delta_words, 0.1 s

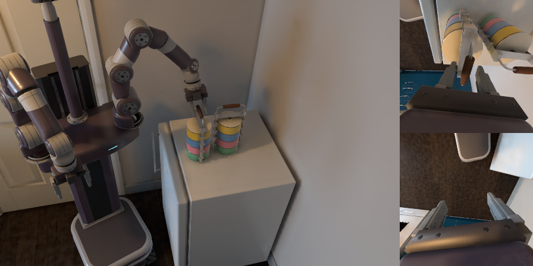R -406 1020 751, 0 100 0, 84 0 54, 94. L 43 1027 1192, 24 93 -27, 96 -18 23, 47. Base. Camera 1303, 3 70 72, 100 -4 0

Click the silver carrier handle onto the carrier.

R right 0 L left 1 up 8 tipaway 0 B500500500
